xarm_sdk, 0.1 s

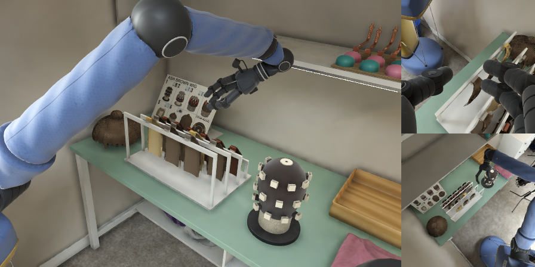R 525 -733 441, 0 80 -60, 99 10 13, 41, tips 0 -33 176, 15 30 178, -15 30 178. Base. Camera -482 -799 850, 88 9 -47, 12 -99 5
arm.set_servo_cartesian([524.7, -733.1, 440.9, 167.4, -51.8, 105.8])
arm.set_gripper_position(229)
arm.move_thumb(0.0, -33.3, 176.4)
arm.move_index(15.2, 30.2, 177.7)
arm.move_middle(-15.2, 30.2, 177.7)
base.move(0.0, 0.0, 0.0)

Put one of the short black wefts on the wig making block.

arm.set_servo_cartesian([527.9, -783.9, 398.5, 163.7, -41.6, 112.1])
arm.set_gripper_position(245)
arm.move_thumb(0.0, -33.5, 176.6)
arm.move_index(15.2, 33.0, 178.0)
arm.move_middle(-15.2, 33.0, 178.0)
